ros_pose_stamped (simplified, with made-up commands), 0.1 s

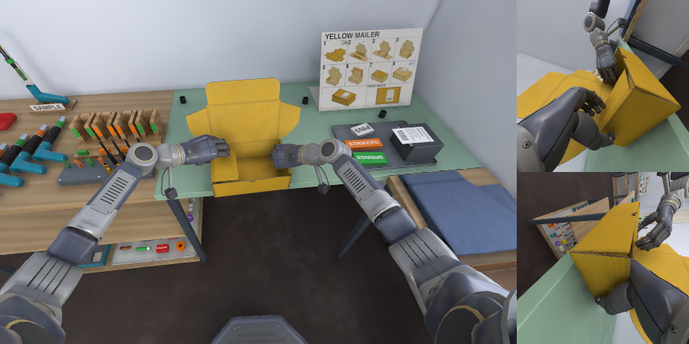R 648 -102 783, 70 5 -72, -10 99 -3, 3, tips 14 34 124, 19 52 125, 4 52 124, -13 52 122, -28 50 109. L 620 110 839, 57 -25 -78, -10 92 -37, 49, tips 15 -15 124, 21 -81 125, 4 -77 125, -12 -78 122, -26 -82 111. Base. Camera 105 -2 1400, 62 -3 -78, -4 -100 0
right_pose: {position: {x: 0.6477, y: -0.1019, z: 0.7829}, orientation: {x: -0.051, y: 0.925, z: 0.007, w: 0.376}}
right_gripper: {position: 0.0034}
right_thumb: {thumb_x: 0.0137, thumb_y: 0.0336, thumb_z: 0.1241}
right_index: {index_x: 0.0187, index_y: 0.0518, index_z: 0.1249}
right_middle: {middle_x: 0.0040, middle_y: 0.0522, middle_z: 0.1242}
right_ring: {ring_x: -0.0128, ring_y: 0.0517, ring_z: 0.1219}
right_little: {little_x: -0.0284, little_y: 0.0505, little_z: 0.1094}
left_pose: {position: {x: 0.6197, y: 0.1100, z: 0.8386}, orientation: {x: -0.103, y: 0.938, z: -0.165, w: 0.286}}
left_gripper: {position: 0.0486}
left_thumb: {thumb_x: 0.0149, thumb_y: -0.0154, thumb_z: 0.1242}
left_index: {index_x: 0.0206, index_y: -0.0808, index_z: 0.1252}
left_middle: {middle_x: 0.0043, middle_y: -0.0771, middle_z: 0.1251}
left_ring: {ring_x: -0.0123, ring_y: -0.0778, ring_z: 0.1218}
left_little: {little_x: -0.0265, little_y: -0.0823, little_z: 0.1110}
base: {forward: 0.0000, left: 0.0000, turn_left: 0.000}

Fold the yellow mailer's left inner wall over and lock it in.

right_pose: {position: {x: 0.6469, y: -0.1015, z: 0.7706}, orientation: {x: -0.057, y: 0.920, z: 0.014, w: 0.388}}
right_gripper: {position: 0.0000}
right_thumb: {thumb_x: 0.0181, thumb_y: 0.0690, thumb_z: 0.1071}
right_index: {index_x: 0.0198, index_y: 0.0338, index_z: 0.1164}
right_middle: {middle_x: 0.0046, middle_y: 0.0446, middle_z: 0.1204}
right_ring: {ring_x: -0.0121, ring_y: 0.0479, ring_z: 0.1200}
right_little: {little_x: -0.0269, little_y: 0.0485, little_z: 0.1087}
left_pose: {position: {x: 0.6240, y: 0.1109, z: 0.8272}, orientation: {x: -0.085, y: 0.951, z: -0.111, w: 0.276}}
left_gripper: {position: 0.0457}
left_thumb: {thumb_x: 0.0150, thumb_y: -0.0136, thumb_z: 0.1242}
left_index: {index_x: 0.0206, index_y: -0.0763, index_z: 0.1251}
left_middle: {middle_x: 0.0043, middle_y: -0.0721, middle_z: 0.1251}
left_ring: {ring_x: -0.0123, ring_y: -0.0728, ring_z: 0.1218}
left_little: {little_x: -0.0275, little_y: -0.0903, little_z: 0.1090}
base: {forward: 0.0001, left: -0.0001, turn_left: 0.000}
